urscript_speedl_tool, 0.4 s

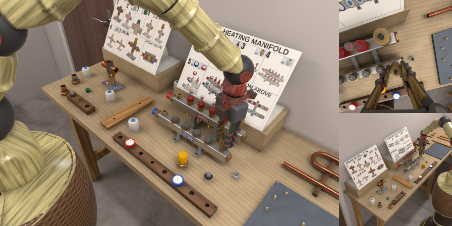R 186 637 603, 0 100 0, 54 0 -84, 31. Base. Camera 760, 0 65 76, 100 0 0

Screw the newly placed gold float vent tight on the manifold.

speedl(in_tool([0.000, 0.000, 0.000, 0.00, 0.00, 0.08]), a=5)
rq_move(166)
set_base([0.000, 0.000, 0.000])
